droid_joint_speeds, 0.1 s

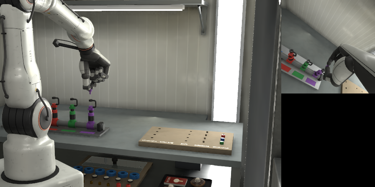R joints -29 -11 121 -9 38 -10, 488 264 184, -1 0 -100, 87 49 -1, 0, tips 25 51 155, 26 80 157, 10 64 89, -15 61 79, -31 60 72. Torso joints 459. Base. Camera -445 -993 472, 69 70 -19, 71 -70 1

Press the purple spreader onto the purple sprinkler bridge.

[0.00, -0.01, 0.01, 0.00, 0.00, -0.01, 1.00, 0.000, 0.000, 0.000, 0.000, 0.000, 0.000, 0.000, 0.000, 0.000, 0.000, 0.000, 0.000, 0.000, 0.000, 0.000, 0.000, 0.000, 0.000, 0.00]
